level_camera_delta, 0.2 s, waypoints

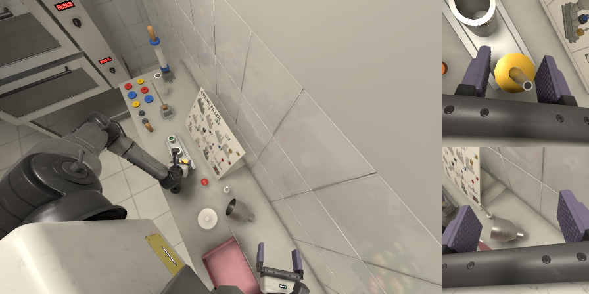R 174 615 -101, 17 35 92, 98 0 -18, 94. L -198 904 261, 12 76 63, 98 -1 -18, 56. Base. Head 45 69. Camera 1009, 0 93 36, 100 0 0

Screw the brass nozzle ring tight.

R500500500 L499500500500440501500 B500500500 E499500
